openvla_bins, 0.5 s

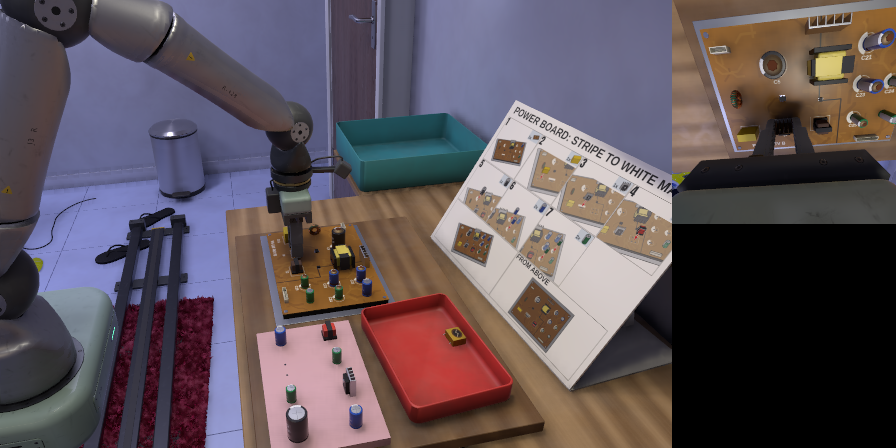R -72 38 976, 1 87 49, 20 48 -85, 23. Base. Camera 561, -1 -87 -49

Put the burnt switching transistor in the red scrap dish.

129 103 112 128 128 128 50 128 128 128
